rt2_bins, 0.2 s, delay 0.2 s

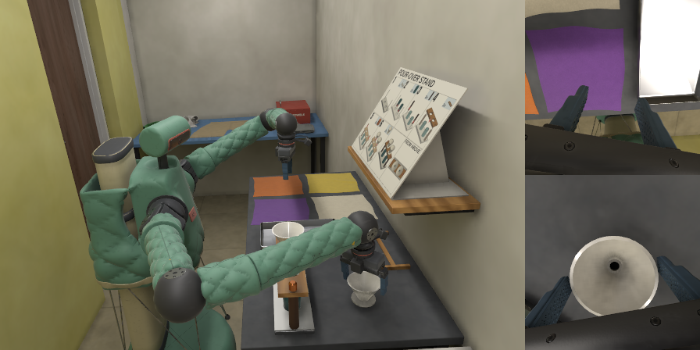R 716 -545 892, 12 12 -98, 71 -70 0, 110. L 557 -12 1042, 0 0 -100, -34 -94 0, 61. Base. Camera 398 -1450 1626, 4 93 -38, 100 -6 -6

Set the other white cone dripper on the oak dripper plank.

0 128 128 128 128 128 128 1 128 128 128 128 128 128 113 128 128 128
